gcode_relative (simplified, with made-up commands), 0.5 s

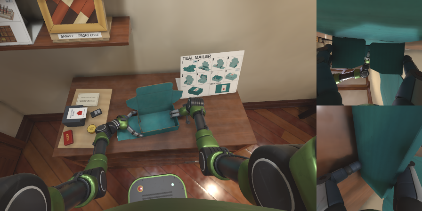R 537 -152 18, 11 70 -71, -19 71 68, 16, tips 0 -24 128, 12 10 128, -12 9 129. L 503 60 42, 3 -91 -41, 100 4 0, 126, tips 0 86 138, 12 -85 140, -12 -89 137. Base. Camera 99 -7 960, 49 -6 -87, -11 -99 0

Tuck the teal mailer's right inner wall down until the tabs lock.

T1 G91 G1 X-1.0 Y1.4 Z-13.7 A-0.8 B0.1 C-0.2 S0.0
T1 M100 (thumb) 0.0 1.2 -0.2
T1 M100 (index) 0.0 0.0 1.5
T1 M100 (middle) 0.0 0.2 1.5
T2 G91 G1 X-1.0 Y0.4 Z0.8
T2 M100 (thumb) 0.0 0.3 -0.7
T2 M100 (index) 0.0 -1.6 -0.7
T2 M100 (middle) 0.0 -1.1 -0.1
